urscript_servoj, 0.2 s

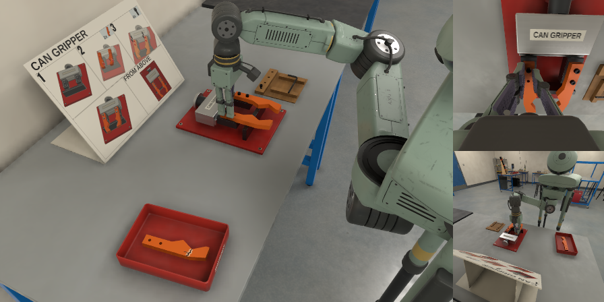R joints 68 104 -74 104 108 -101 26, 678 -109 82, 0 0 -100, 24 -97 0, 14. Torso joints 590. Base. Camera 185 507 712, 44 -55 -71, -79 -62 -2
servoj([1.1859, 1.8200, -1.2958, 1.8145, 1.8866, -1.7672, 0.4523])
rq_move(225)
set_torso([0.590])
set_base([0.000, 0.000, 0.0000])

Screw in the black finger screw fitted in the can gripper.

servoj([1.1831, 1.8156, -1.2952, 1.8037, 1.8807, -1.7742, -0.0827])
